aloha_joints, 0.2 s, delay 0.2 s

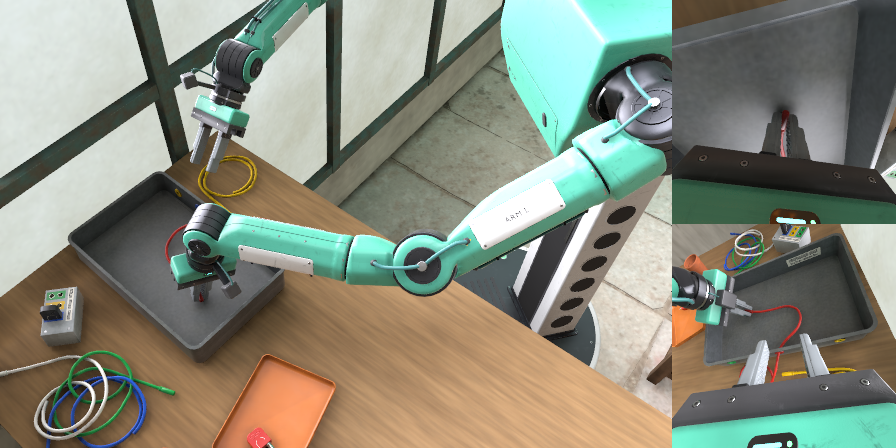R joints 70 36 -78 85 74 -42 -164, 755 -98 173, 48 53 -70, 58 -79 -20, 41. L joints 60 7 -54 44 -136 75 132, 807 114 33, 22 -4 -97, 95 24 21, 8. Torso joints 744. Base. Camera 703 832 1145, -14 -59 -79, -98 22 1
[1.053, 0.124, -0.946, 0.764, -2.379, 1.312, 2.302, 0.07, 1.213, 0.624, -1.367, 1.480, 1.285, -0.733, -2.859, 0.37, 0.744, 0.000, 0.000, 0.000]

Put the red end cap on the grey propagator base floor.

[1.053, 0.121, -0.946, 0.760, -2.379, 1.310, 2.302, 0.20, 1.213, 0.624, -1.367, 1.480, 1.285, -0.733, -2.859, 0.37, 0.744, 0.000, 0.000, 0.000]
